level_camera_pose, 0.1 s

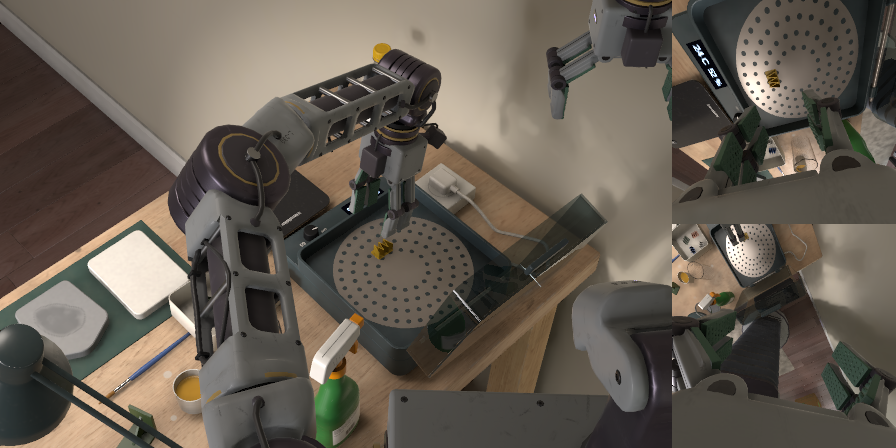R 290 745 792, 0 100 0, 100 0 -4, 112. L 52 1142 985, -14 98 -15, 67 -2 -74, 57. Camera 2197, -1 77 64, 100 1 0
R573686448500600500600500496112 L513785496486598485567498426057

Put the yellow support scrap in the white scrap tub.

L514789500486598485569499428057
